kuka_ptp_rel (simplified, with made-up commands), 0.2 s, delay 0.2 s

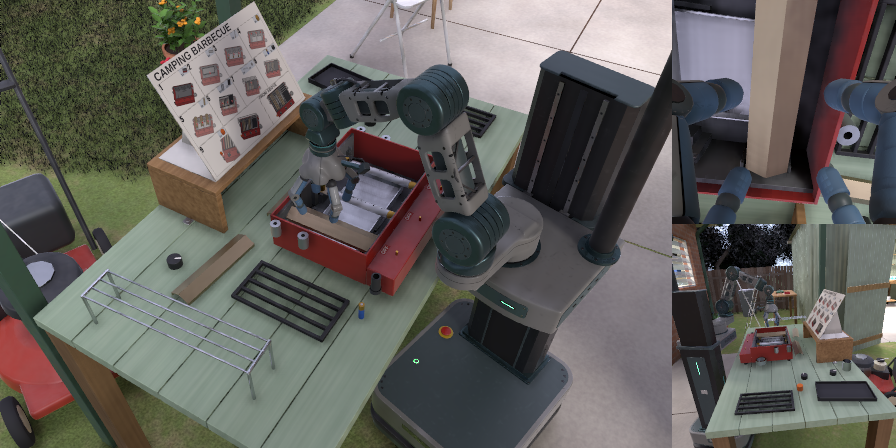R joints 1 85 18 107 0 55 -62, 258 -372 178, 0 0 -100, 92 -38 0, 90, tips 0 -54 157, 54 0 157, 0 54 157, -54 0 157. Torso joints 585. Base. Camera 961 380 1167, -49 -50 -72, -71 71 -1

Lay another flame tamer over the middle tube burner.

PTP_REL {A1 2.57, A2 -6.64, A3 3.91, A4 -6.56, A5 0.46, A6 2.58, A7 -6.39}
GRIP(92.2)
